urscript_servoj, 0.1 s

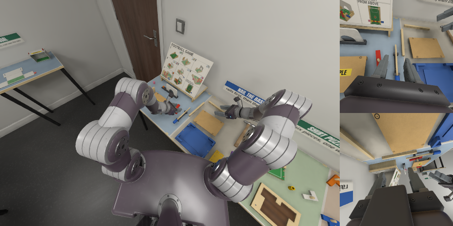R joints 33 36 36 82 -106 -53 -146, 508 -279 139, 48 60 -64, -78 63 1, 63. L joints -9 8 66 86 -52 -36 -160, 485 17 146, 53 -55 -64, -72 -69 0, 43. Torso joints 704. Base. Camera 12 7 807, 54 7 -84, 14 -99 0
servoj([0.5798, 0.6320, 0.6223, 1.4324, -1.8451, -0.9179, -2.5528]) # right
rq_move(84) # right
servoj([-0.1513, 0.1446, 1.1555, 1.5008, -0.9153, -0.6336, -2.7900]) # left
rq_move(140) # left
set_torso([0.704])
set_base([0.000, 0.000, 0.0000])

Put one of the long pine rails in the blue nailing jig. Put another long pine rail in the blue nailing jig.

servoj([0.5781, 0.7900, 0.5229, 1.2616, -1.9160, -0.9480, -2.4315]) # right
rq_move(111) # right
servoj([-0.2792, 0.2259, 1.1470, 1.3623, -0.7558, -0.5448, -2.7915]) # left
set_base([0.000, 0.000, 0.0002])
